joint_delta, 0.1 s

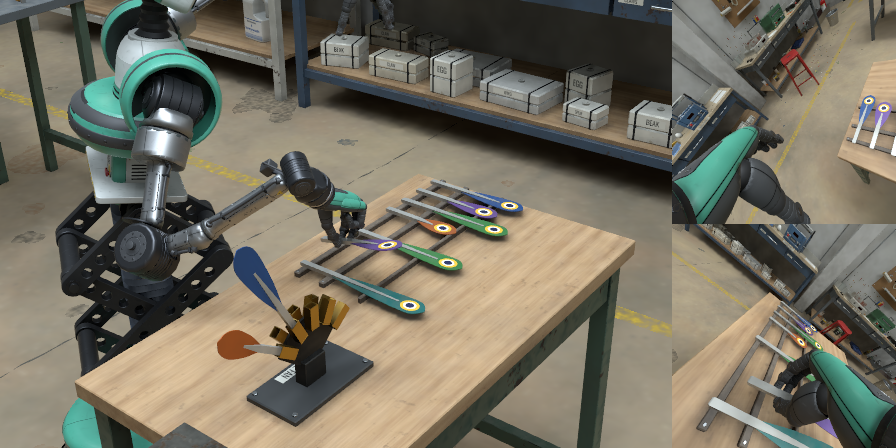R joints -20 32 55 128 78 -90 -37, 324 -424 83, 6 3 -100, 87 49 6, 7, tips 15 37 124, 24 58 125, 6 59 125, -9 41 58, -21 38 54. L joints 119 25 -77 94 -105 97 -114, 528 17 351, 0 0 -100, -100 0 0, 96, tips 15 12 123, 21 -106 124, 4 -106 125, -13 -107 122, -28 -104 102. Torso joints 213. Base. Camera -138 -2014 1015, 24 85 -48, 95 -29 -4

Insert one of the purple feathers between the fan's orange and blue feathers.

R486443578522499525426493t502515494i498491497m500492496r500500500l500500500 B500500500
